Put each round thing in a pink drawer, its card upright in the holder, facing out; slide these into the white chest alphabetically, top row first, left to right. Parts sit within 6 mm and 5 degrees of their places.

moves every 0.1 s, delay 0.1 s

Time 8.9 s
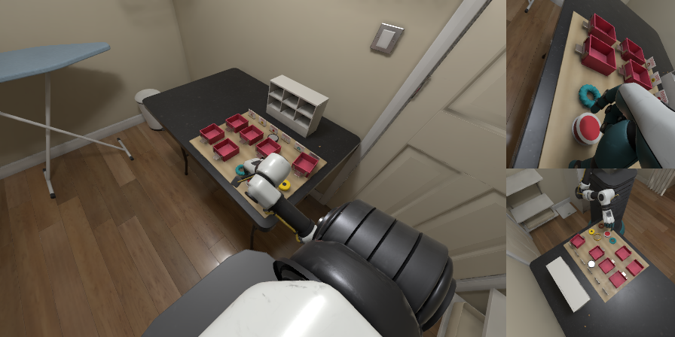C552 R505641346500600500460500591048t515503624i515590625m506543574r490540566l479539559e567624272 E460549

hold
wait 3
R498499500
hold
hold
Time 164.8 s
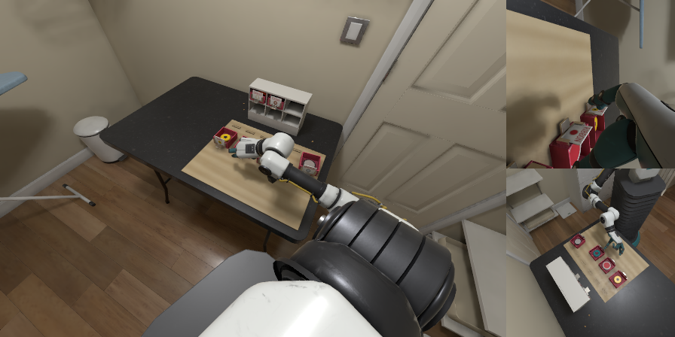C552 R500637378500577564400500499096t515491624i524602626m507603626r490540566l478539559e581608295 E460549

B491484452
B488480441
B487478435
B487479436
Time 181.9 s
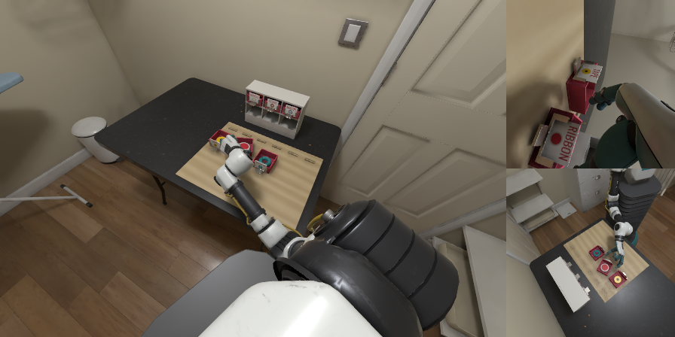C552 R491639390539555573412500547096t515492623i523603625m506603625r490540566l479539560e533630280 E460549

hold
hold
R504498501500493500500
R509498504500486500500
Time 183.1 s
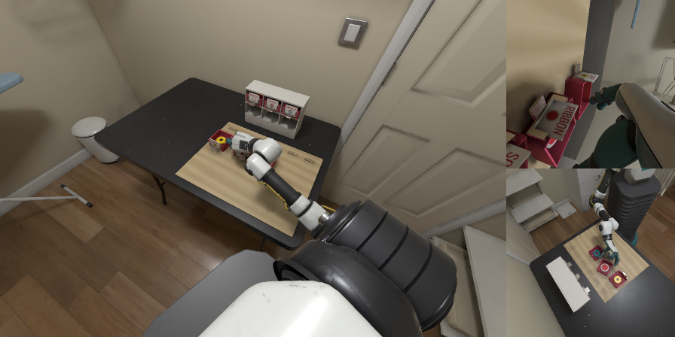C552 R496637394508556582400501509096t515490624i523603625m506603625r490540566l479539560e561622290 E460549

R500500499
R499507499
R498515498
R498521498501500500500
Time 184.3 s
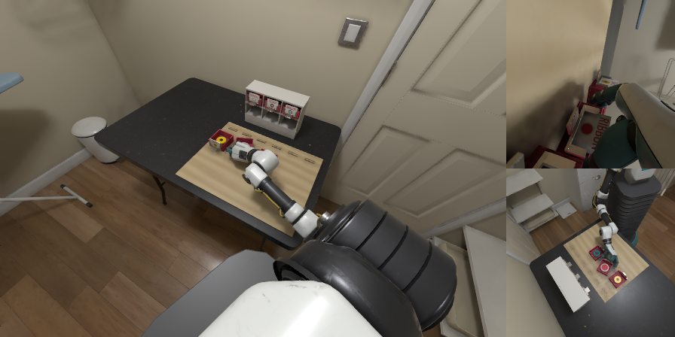C552 R496651394508556583400500509096t515491624i523603625m506603625r490540566l479539560e557625286 E460549

Rt500513500i500487500m500488500
Rt499502500i501500500m500499500
R500498499t500509502i500498501m500499500r500500498l500500499
Rt500518502i499493502m500494500r500500497l501500497
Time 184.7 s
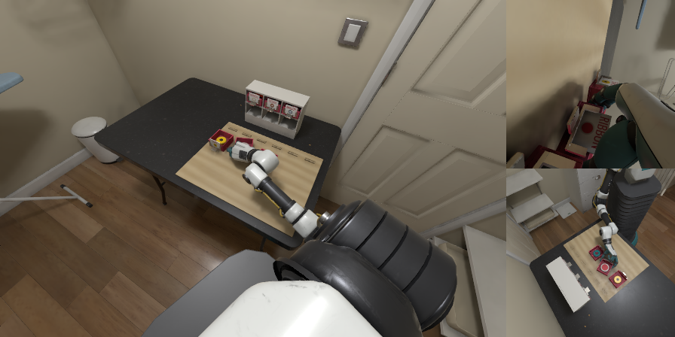C552 R496651394508556583400500509082t516498624i524595625m506595625r490540566l479539560e557625286 E460549

Rt500522501i499489501m500490500
Rr500500497l501501497
Rt501520500i499487501m500488500r500500497l501500497
hold
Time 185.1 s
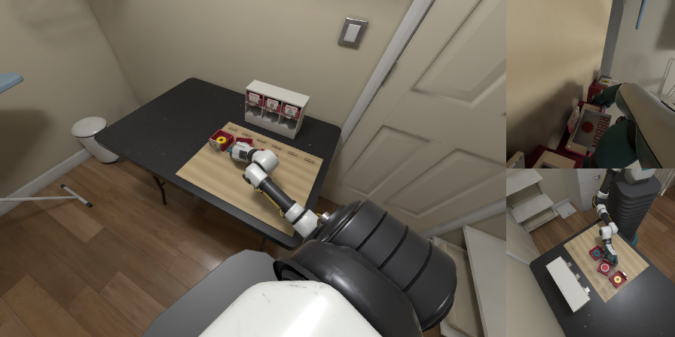C552 R496650394508556583400500509079t515501625i524595626m506595625r490540562l479540556e557625286 E460549

Rt501521500r500500497l500500498
R500497499
R500489501500501500500r500501497l500500498
R499480506500503500500
R497476519500507500500t500521500r500501498l500501498
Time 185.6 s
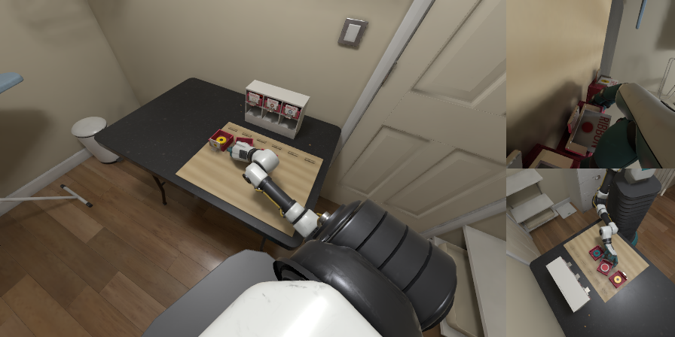C552 R496649394508556583400500510079t516501625i524595626m506595625r490540559l479540554e558624286 E460549

R496477532500511500500
R495480540501514500500
R495482542501515500500r499501499l500501499
R494484541500515500500
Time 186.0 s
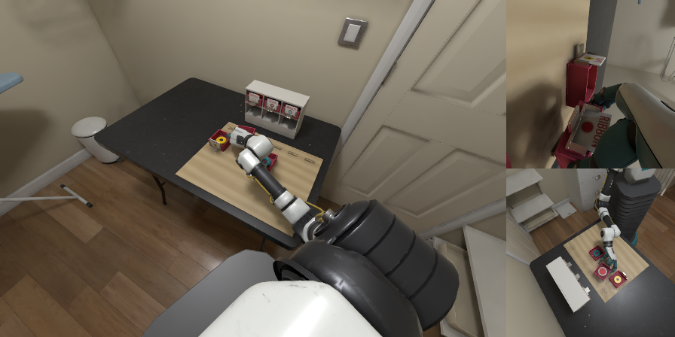C552 R495640407521556580403500525079t516501625i524595626m506595625r490541557l478541552e547623296 E460549

R495484539500514500500
R496486531501512500500r500502499
R497489521501508500500
R498494510501504500500
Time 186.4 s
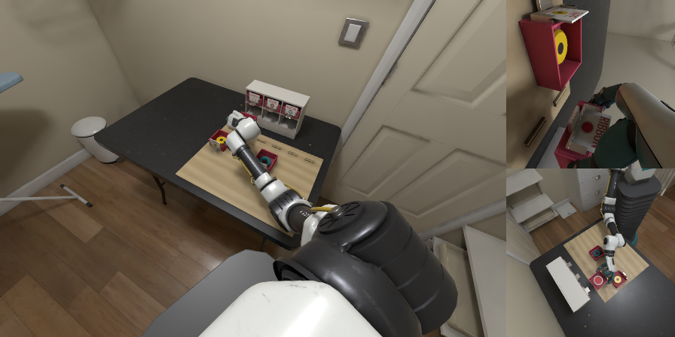C552 R494635424537556574410500544079t516501625i524595626m506595625r490542556l478541551e531618307 E460549

R500496502
hold
hold
R504503508501500499500
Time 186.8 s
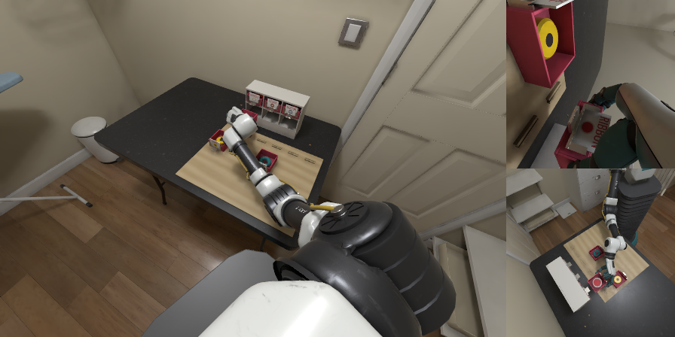C552 R494633427539556573412500547079t516501625i524595626m506595625r490543556l478541551e528616309 E460549

R509507517501499498500
R512506522501499498500
R512504523501499499500
R512501522
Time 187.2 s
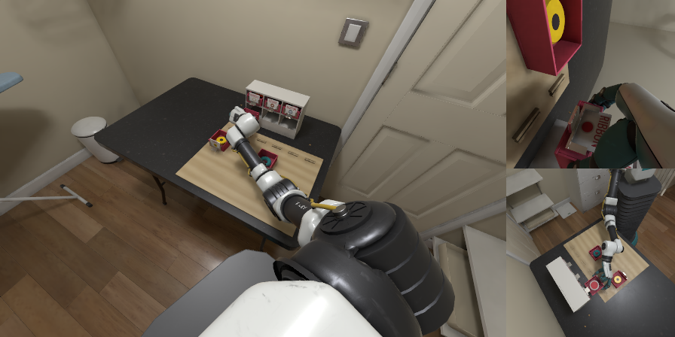C552 R498636434540554574412501547079t516501625i524595626m506595625r490543556l478541551e527613314 E460549

R513498521
R513498522
R513499522
R510499518
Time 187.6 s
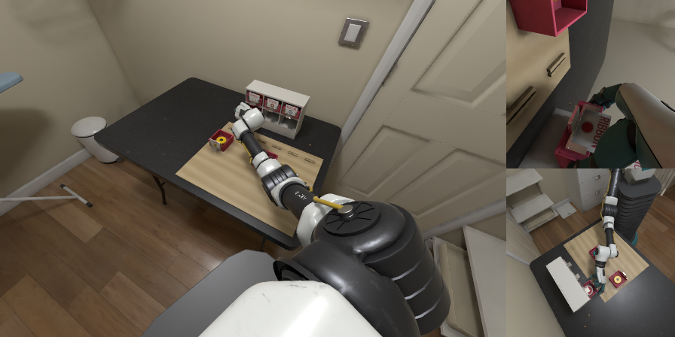C552 R503638444540554574411501546079t516501625i524595626m506595625r490543556l478541551e525605321 E460549

R507499512
R503498504
R501498499
hold
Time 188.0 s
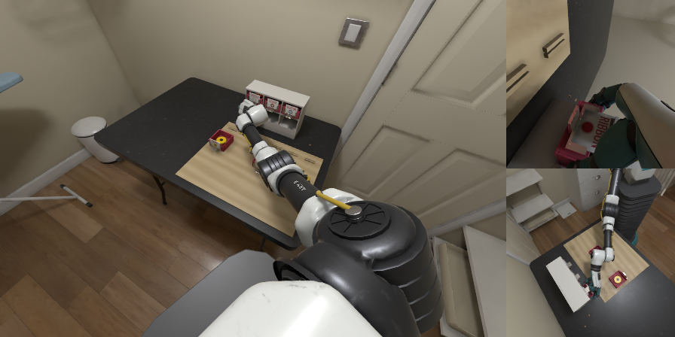C552 R506638450539554574411501546079t516501625i523595626m506595625r490543556l478541551e522598327 E460549

hold
Rt499511501i500494501m500495500
R500499498t500501500i500500501m500499500
Rt500498500i500502500m500502500
Rt500496500i500504500m500504500
Rt500496500i500504500m500504500
hold
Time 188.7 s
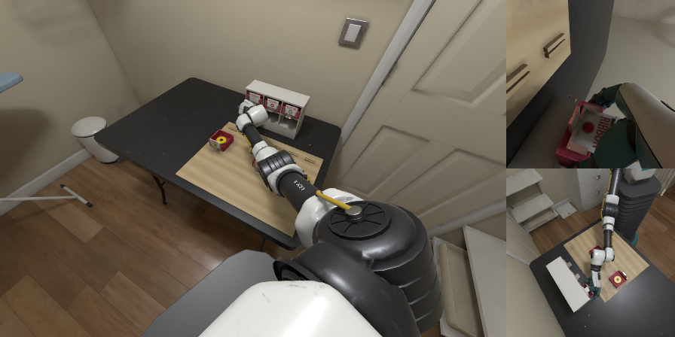C552 R507638450540554574411501546084t516498625i523597626m506597625r490543556l478541551e522598327 E460549

Rt500498500m500502500r500499502l501498502
R500497498l501498503
Rt500499500
Rr500500502
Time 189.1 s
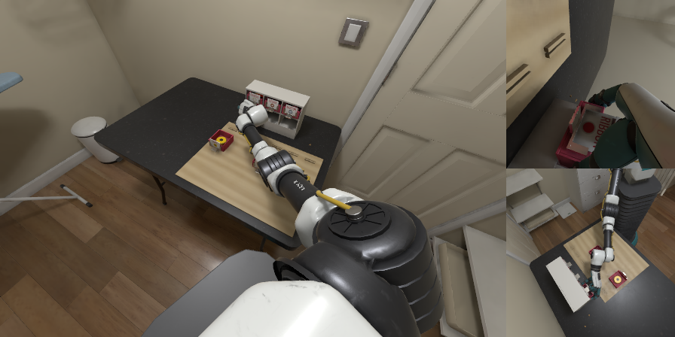C552 R506638450540554574411501546091t516495625i524601626m506600625r490542557l479540552e522598327 E460549

Rl500500501
Rr500500502l500500501
hold
Rr500499501l500500501
Rr500499501
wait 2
R500497497
Ri500499499
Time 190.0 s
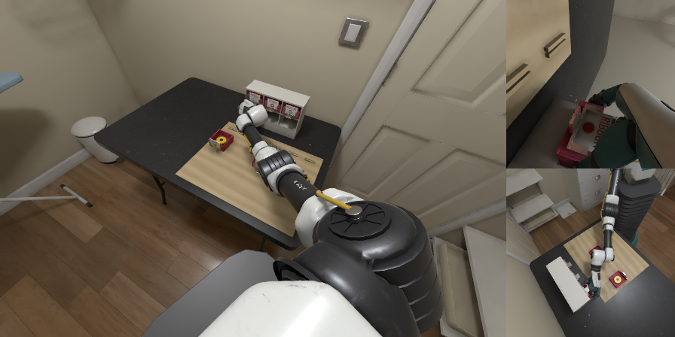C552 R507638450540554574411501546092t516494625i524601626m506600625r490541561l478539555e522598327 E460549

R500497498i500499500
hold
Ri500501500r500500502l501500502
R499497496t500499500l500500503
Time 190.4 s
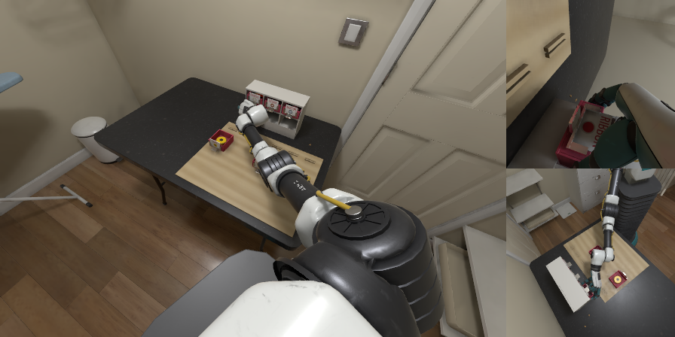C552 R507638450540554574411501546091t516494625i524600626m506600625r490541561l478539555e522598327 E460549

R495497488l500500503
R491498479r500500502l500500502
R489498475r500500502
R491497476l501500501
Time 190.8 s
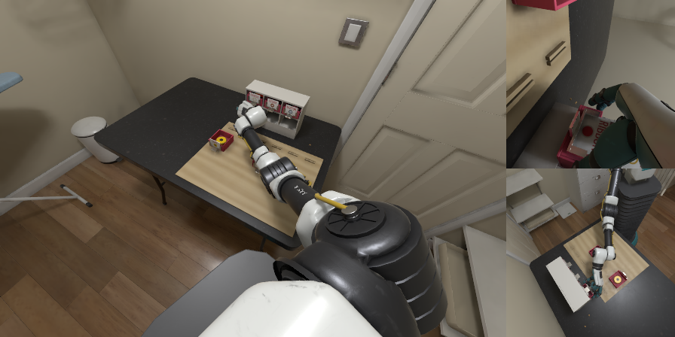C552 R505638446540554574411501546092t516493625i524600626m506600625r490541563l478539558e525604323 E460549

R505497482r500500502
R520497488r500499501
R529496493t499500500r500499501
R529496498
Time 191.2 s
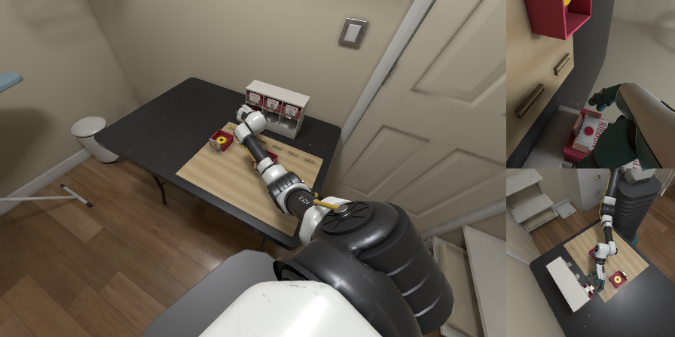C552 R506637438540554574411501546092t516493625i524600626m506600625r490541565l479539559e532611316 E460549

R522496507
R514497515
R509497515
R505497510
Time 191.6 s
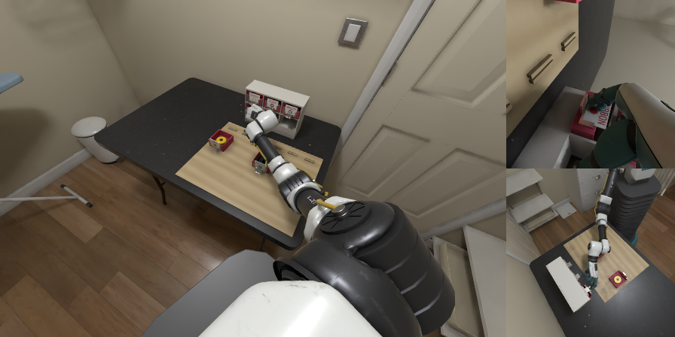C552 R516637441539554574411501546092t515493625i524600626m506601625r490540566l479539559e538609318 E460549

hold
Rm500501500
hold
R500498499
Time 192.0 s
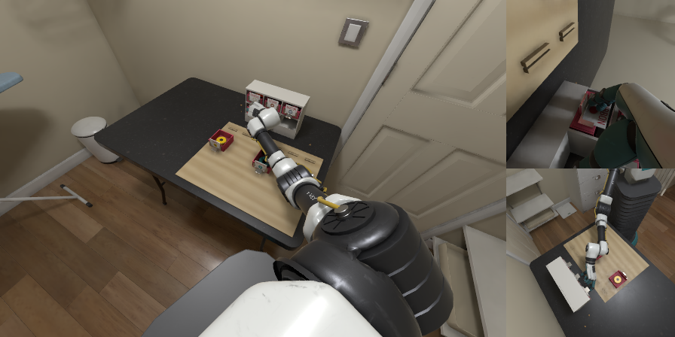C552 R517637444539554574411501546092t515493625i524600626m506601625r490540566l479539559e537607320 E460549

R500498499
R499498497
R495498488
R490498475t500497500i500503500m500502500
R491497461
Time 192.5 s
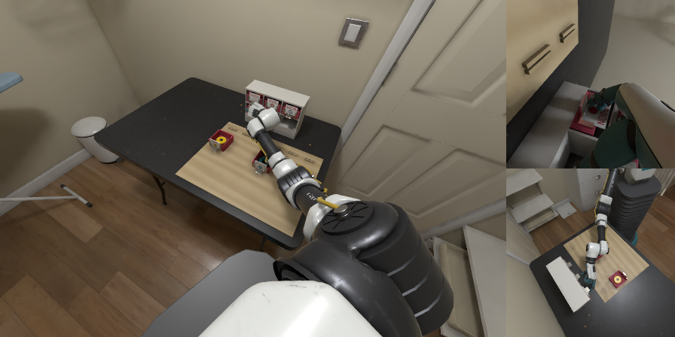C552 R517637442539554574411501546093t515493625i524600626m506601625r490540566l479539559e538608319 E460549

R495497451500501500500
R499499447
R502499447
R504499446499501500500
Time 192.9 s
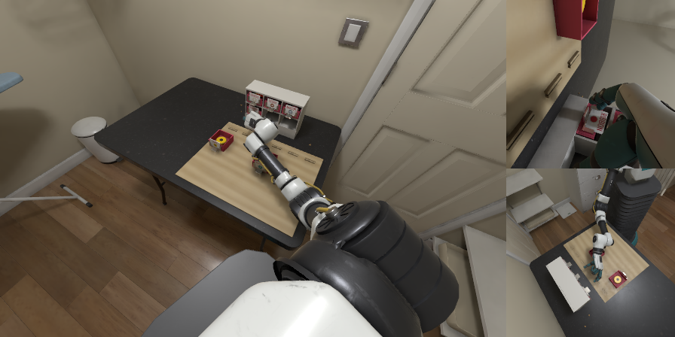C552 R514637423540554574412501547096t515491624i524603625m506603625r490540566l479539559e549617306 E460549

R504499446
R504499447500501501500
R504500446
R503500447499501500500
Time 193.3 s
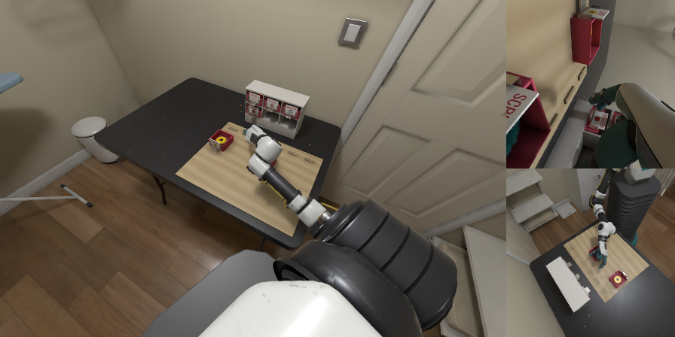C552 R515637400540555574412500548096t515491624i524603625m506603625r490540566l479539559e562621290 E460549

R503499449499501500500
R502499458
R502500470500501500500
R501500484
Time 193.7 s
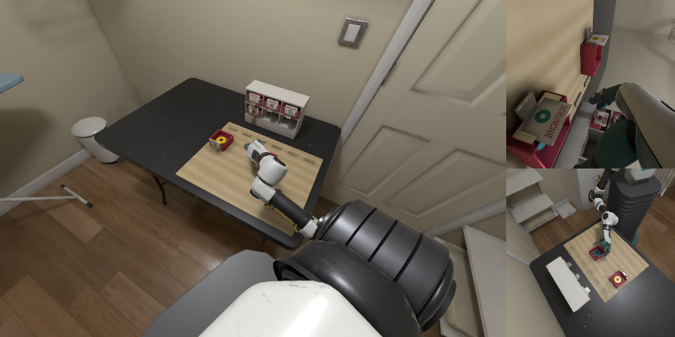C552 R517637379540555573412500548096t515491624i524603625m506603625r490540566l479539559e570623275 E460549

hold
hold
hold
hold
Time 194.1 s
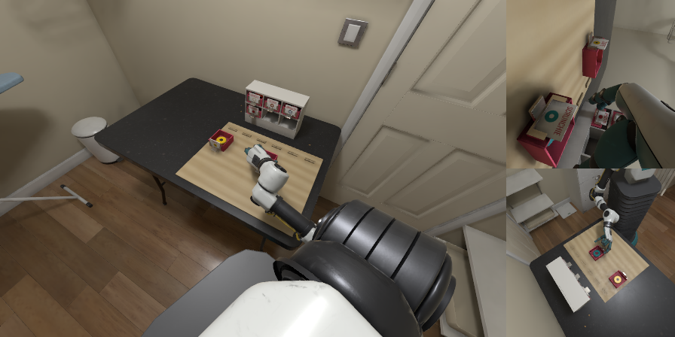C552 R517637375541555573413500549096t515491624i524603625m506603625r490540566l479539559e570623271 E460549

hold
R498499500
R498500500
hold
hold
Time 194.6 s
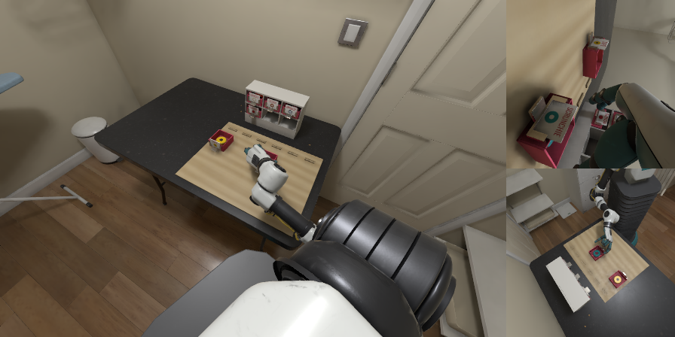C552 R517638375541555573413500549096t515491624i524603625m506603625r490540566l479539559e569623271 E460549

R499507500499500500500
R499515500
R499521500
R499523499
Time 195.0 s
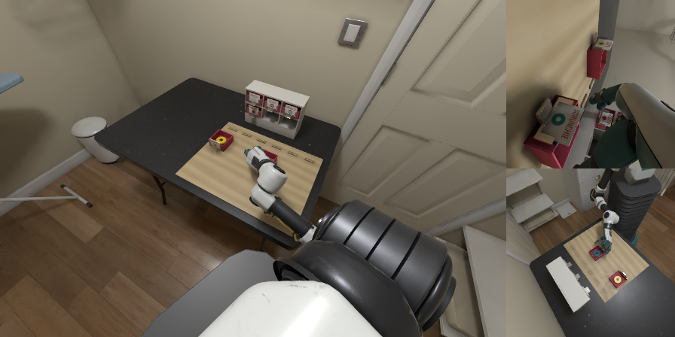C552 R517641375541556572413501549096t515491624i524603625m506603625r490540566l479539559e568624270 E460549

R500519499
R500512499
R499505500
R499501500
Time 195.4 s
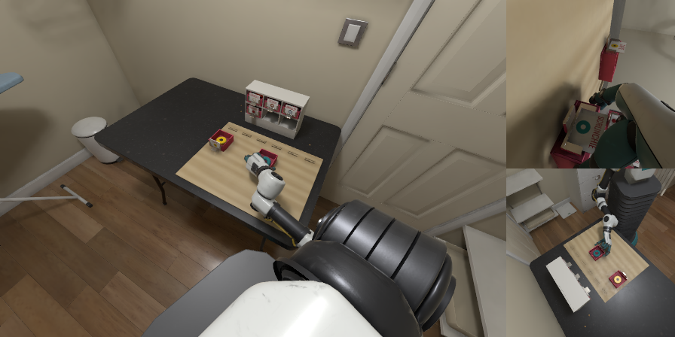C552 R517650375541556572413501549096t515491624i524603625m506603625r490540566l479539559e566625267 E460549

hold
Rt500508501i500493501m500494500
Rt500514501i500487501m500488500
Rt500513500i500488500m500488500
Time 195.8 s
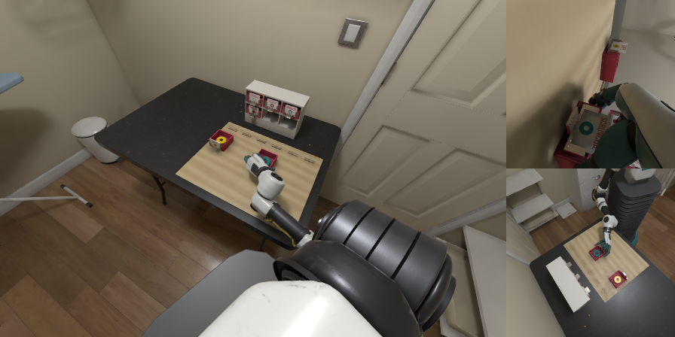C552 R517650375541556572413501549090t515494624i523599626m506600625r490540566l479539559e566625267 E460549

Rt500504500i500497500m500501500
Rt500506502i500501501m500500501r500500499
Rt500515502i499496502m500495500r500500497l500500498
Rt501520502i499491502m500490500
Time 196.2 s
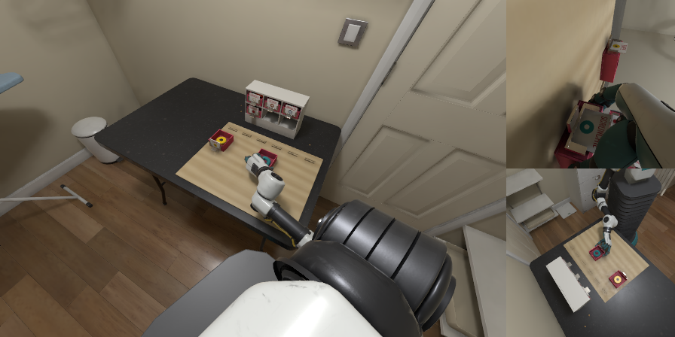C552 R517650375541556572413501549082t515500625i524597626m506597626r490540565l479539559e566625267 E460549

Ri499489501r500500497l501500497
Rt501519500i499488501m500490499r500500497
Rl501501498
Rr500500497l500500498
Ri500490501l500500498
Rr500500497l500500498
hold
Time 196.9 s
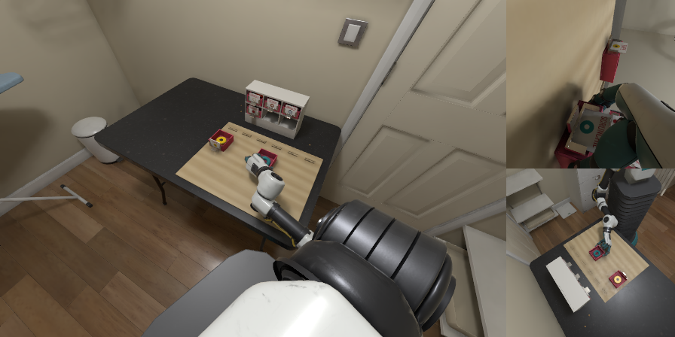C552 R517650375541556572413501549079t515501625i524595626m506595625r490540559l479540554e566625267 E460549

R500498500i499490501r500501498l500501498
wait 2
Rr499501499l500501499
hold
R499492501
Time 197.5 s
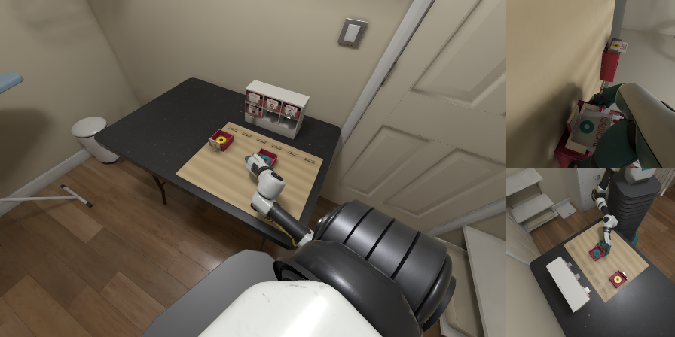C552 R517650375541556572413501549079t515501625i524595626m506595625r490541557l478541551e566625267 E460549

R499481505r500502499
R498476517
R497479534500499500500
R497482547
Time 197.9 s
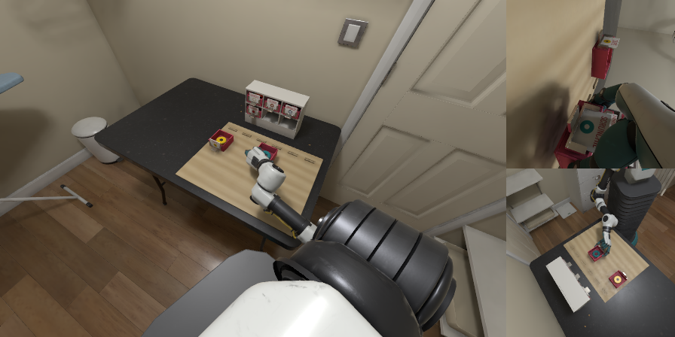C552 R517643381541556572413500549079t515501625i524595626m506595625r490543556l478541551e567624273 E460549

R496483550500499500500
R496484549
R496484549500499500500
R497485543
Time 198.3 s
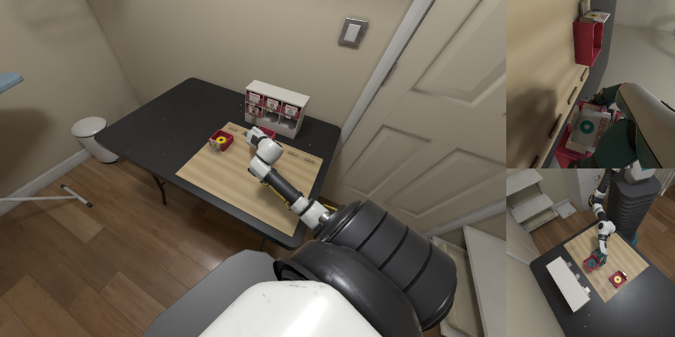C552 R516637403540556572412501548079t515501625i524595626m506595625r490543556l478541551e562621291 E460549

R498488533
R499492520501499500500
R499495507
Rt499519500
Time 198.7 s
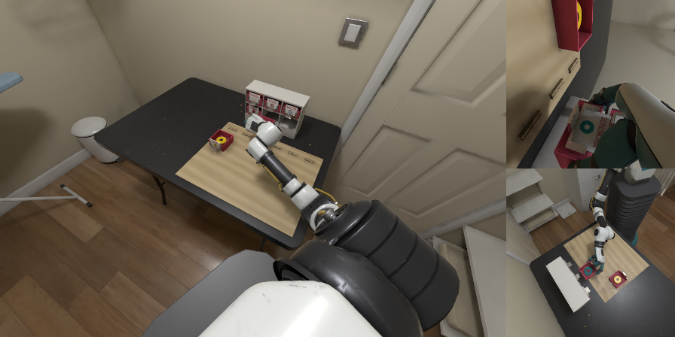C552 R515633416539556573412501547079t515501625i524595626m506595625r490543556l478541551e555618302 E460549

hold
hold
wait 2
R500498498
hold
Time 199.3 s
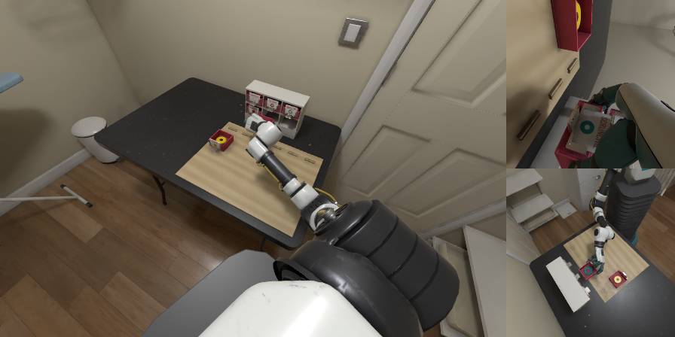C552 R515633416539556573412500547079t514501625i523595626m506595625r490543556l478541551e555618302 E460549

hold
hold
R505502507
R510506516
R512507521501500499500
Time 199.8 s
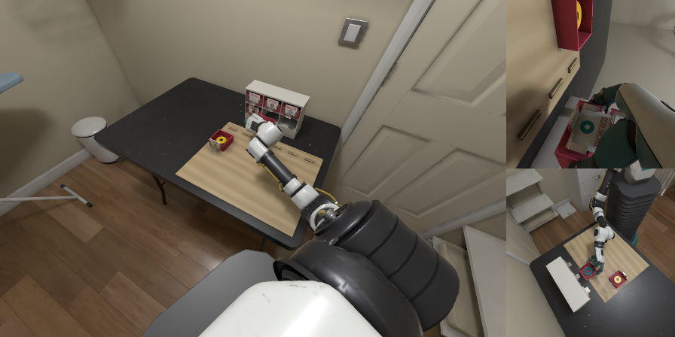C552 R516634417539556573412500547079t514501625i523595626m506595625r490543556l478541551e555617303 E460549

R512505523t501519501
R513502522
R513499522
R512498522
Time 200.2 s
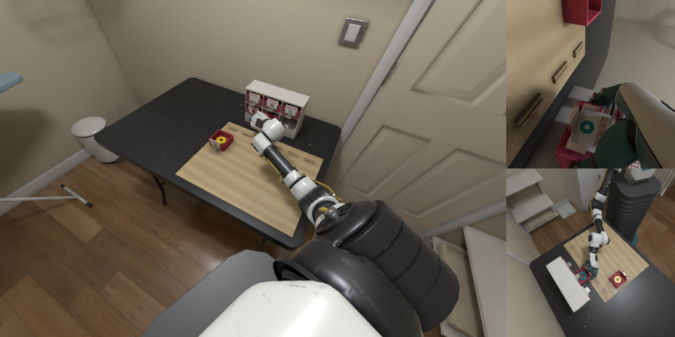C552 R521637427539555573412501547079t515501625i523595626m506595625r490543556l478541551e553614308 E460549

R512498522
R510499517
R507499511
hold
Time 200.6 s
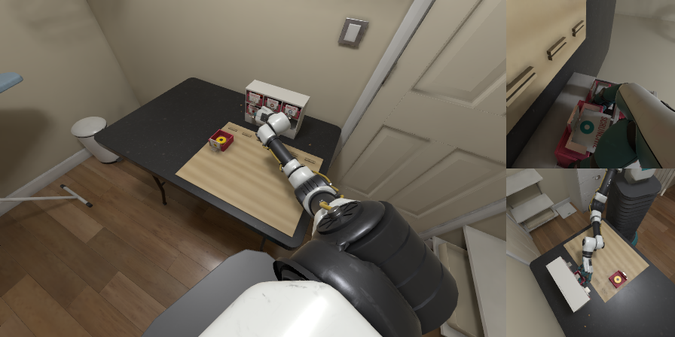C552 R527638437539555573412501547079t515501625i523595626m506595625r490543556l478541551e550610315 E460549

R501498500
hold
hold
Rt501514501i500493501m500493500
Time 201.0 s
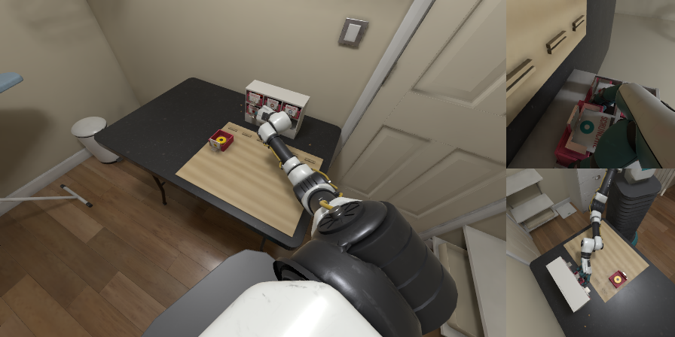C552 R528638439539555574411501547079t515501625i523595626m506595625r490543556l478541551e549609316 E460549

Rt500505500i500498500m500498500
Rt500499500i500501500m500501500
Rt500497500i500503500m500503500
R500498499t500496500i500504500m500504500
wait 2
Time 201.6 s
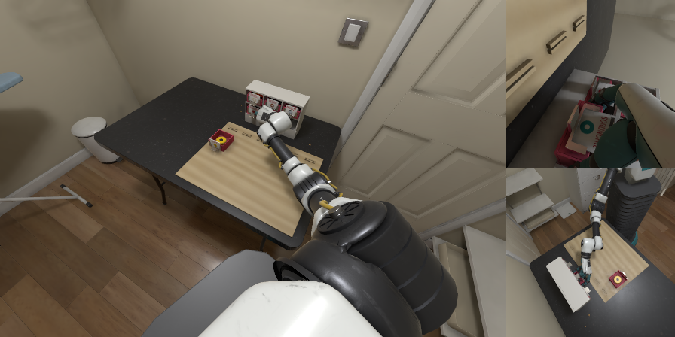C552 R528638439539555574412501547086t515497625i524599626m506598625r490543556l478541551e549609316 E460549

Ri500499500
hold
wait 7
R495497488
R490497478
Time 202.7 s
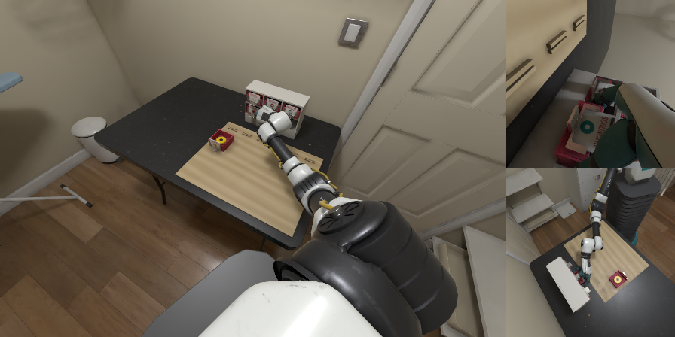C552 R527638437539555574412501547089t515496625i524599626m506600625r490543556l478541551e550610315 E460549

R489498474t500499500i500501500m500502500r500499502l500499502
R492497477t500498500r500498506l500498505
R505498482t500497500i500502500m500501500r500499504l500499504
R519497488r500497504
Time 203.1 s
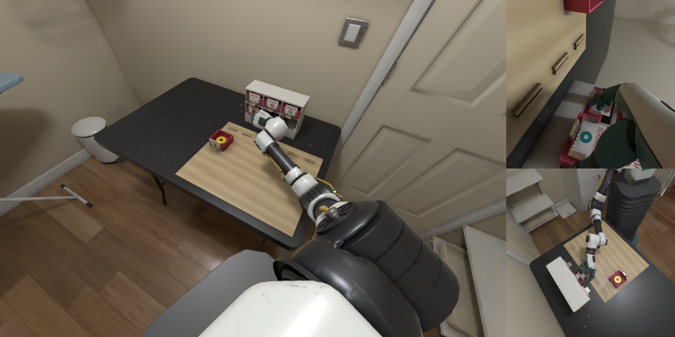C552 R524637429539555574411501546092t515494625i524600626m506601625r490541560l478540554e554613310 E460549

R528496493r500498504l501499503
R529496498
R522497506l501499503
R514498514500500499500r500500502
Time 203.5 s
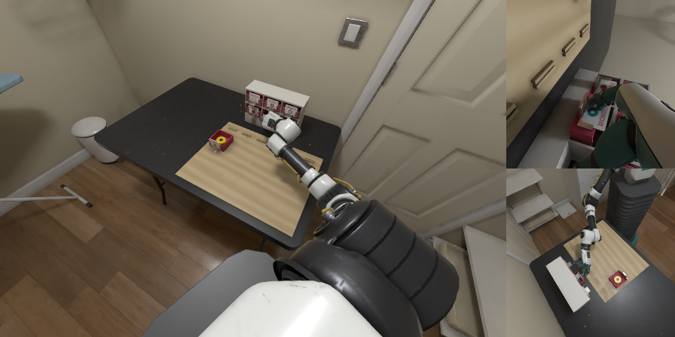C552 R535637427539555574411501546094t515493624i524601626m506601625r490539564l479539558e566610307 E460549

R508497515r500501501
R505498510r500501501l500500501
R503498504r500501501
hold
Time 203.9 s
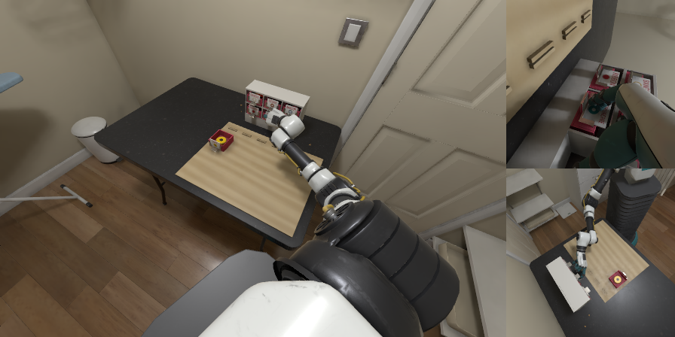C552 R539637432540555574411502546093t515493624i524601626m506601625r490540565l479539559e565608311 E460549

hold
R494498489
R486497478t500498500i500502500m499502500
R473498474m500502500
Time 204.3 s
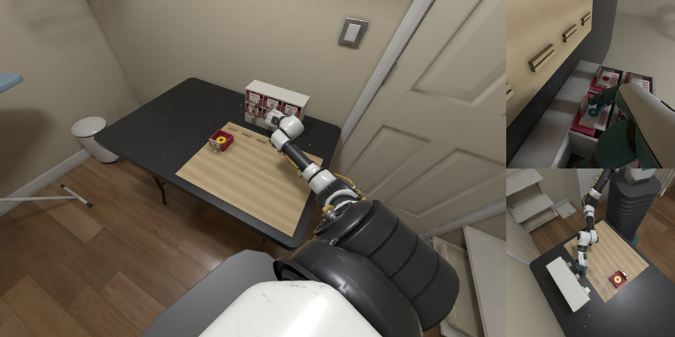C552 R537637430539555574411502546094t515493624i524601626m506601625r490540566l479539559e566608310 E460549

R460498475
R453499480
R450498484500501500500
R449499486t500499500
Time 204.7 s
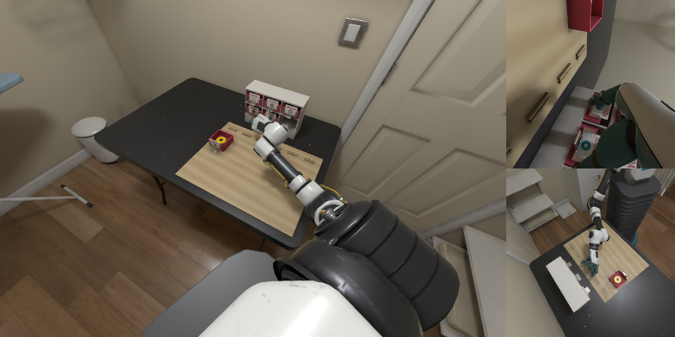C552 R519637420540555574412501547096t515491624i524601626m506603625r490540566l479539559e558615304 E460549

R449499485
R450499485
R450498485500501501500
R450498485
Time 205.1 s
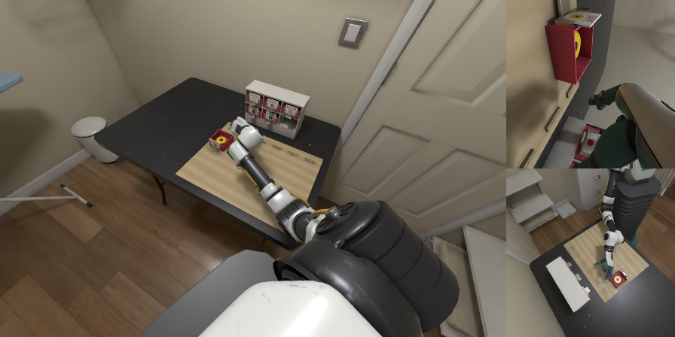C552 R497637415540555573412501548096t515490624i524601626m506603625r490540566l479539559e537622300 E460549

R449498485
R450499486
R452499486500501501500
R461499488
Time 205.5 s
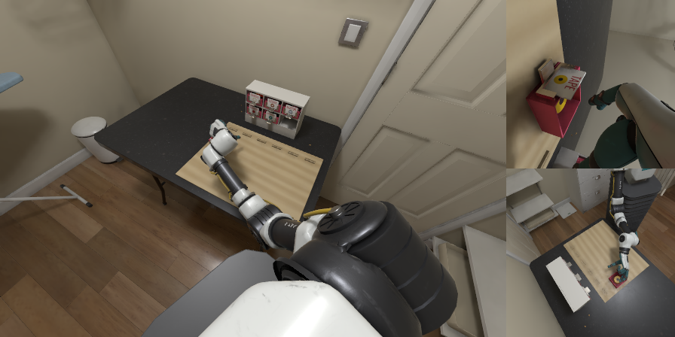C552 R475637409541555572413501548096t515490624i524601626m506603625r490540566l479539559e517622296 E460549

R472499491
R486498495
R496498498
hold
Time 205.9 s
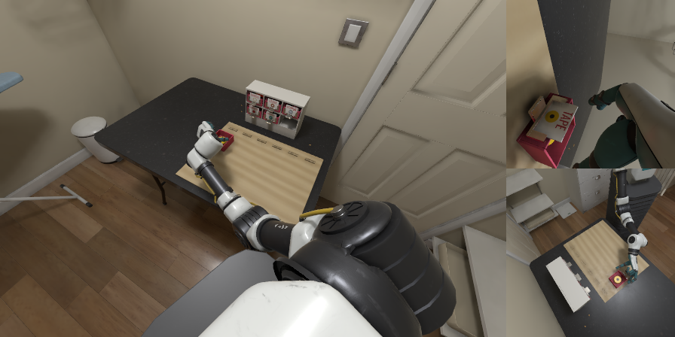C552 R465637406541556572413501549096t515490624i524601626m506603625r490540566l479539559e507620294 E460549

hold
R500507498
R500515498
R500521498
R501522498
